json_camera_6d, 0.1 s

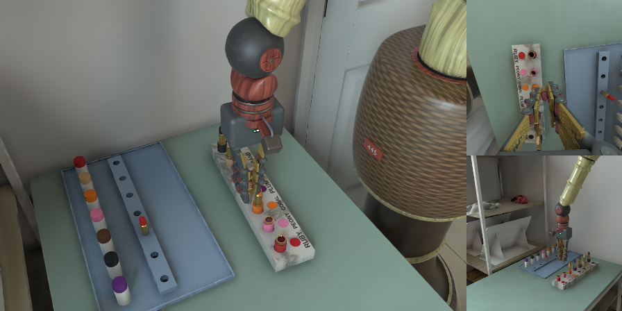R 29 55 795, 0 74 67, -93 25 -27, 14. Base. Camera 1480, 0 -74 -67
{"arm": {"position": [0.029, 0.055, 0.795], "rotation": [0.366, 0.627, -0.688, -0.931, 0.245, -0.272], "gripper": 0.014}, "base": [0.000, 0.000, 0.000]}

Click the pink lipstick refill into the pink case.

{"arm": {"position": [0.061, 0.072, 0.790], "rotation": [0.366, 0.620, -0.694, -0.931, 0.249, -0.268], "gripper": 0.000}, "base": [0.000, 0.000, 0.000]}
